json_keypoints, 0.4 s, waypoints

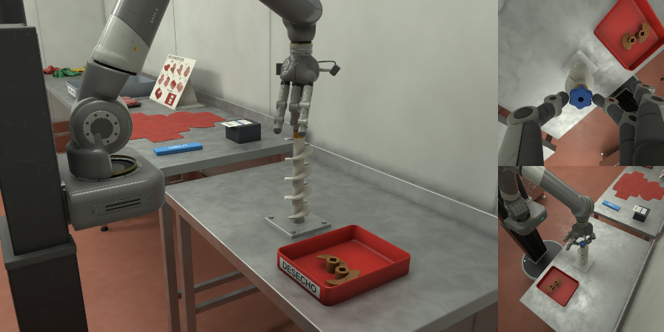R 588 30 312, -1 -1 -100, -76 -65 2, 42, tips 0 -34 176, 30 97 176, 0 31 178, -30 108 170. Camera -142 -956 610, 47 82 -33, 86 -50 -1
{"arm": {"points": [589.5, 31.7, 432.1, 611.7, 50.4, 311.6, 564.6, 10.3, 312.6], "thumb": [0.0, -34.2, 175.7], "index": [30.3, 96.9, 175.8], "middle": [0.0, 30.9, 178.5], "ring": [-30.3, 107.9, 170.4]}}

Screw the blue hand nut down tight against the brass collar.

{"arm": {"points": [588.2, 31.2, 431.8, 591.5, 65.8, 311.3, 584.1, -7.0, 312.4], "thumb": [0.0, -40.2, 175.7], "index": [30.3, 117.8, 162.7], "middle": [0.0, 36.8, 177.5], "ring": [-30.3, 121.5, 160.0]}}
